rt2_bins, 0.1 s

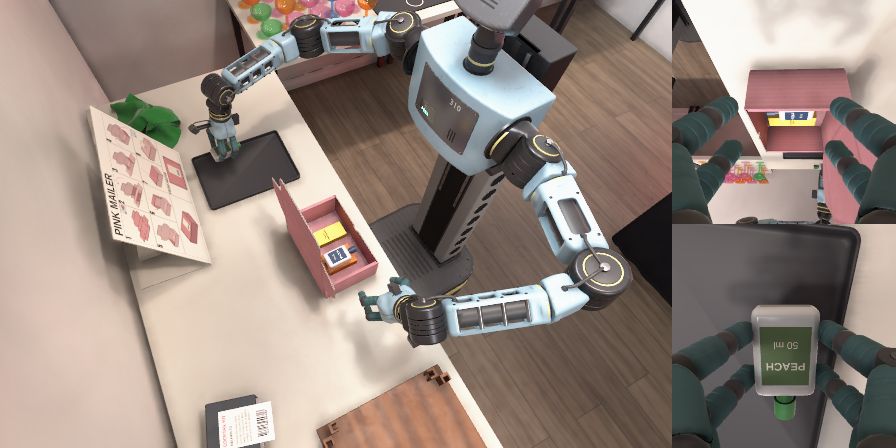R 588 -377 886, 16 1 -99, 3 -100 0, 40, tips 18 -27 131, 19 29 131, -19 29 131, -19 -28 131. L 451 269 970, -5 -57 -82, 100 -8 0, 63, tips 19 40 131, 19 -40 131, -19 -40 131, -19 41 132. Base. Camera 723 493 1886, -26 -42 -87, -86 50 2

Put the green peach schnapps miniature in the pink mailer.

0 118 142 136 128 129 127 197 128 128 128 128 128 128 128 128 127 128 128 128 128 128 128 128 128 128 109 128 128 128 128 128 128 128 128 128 128 128 128 128 128 128
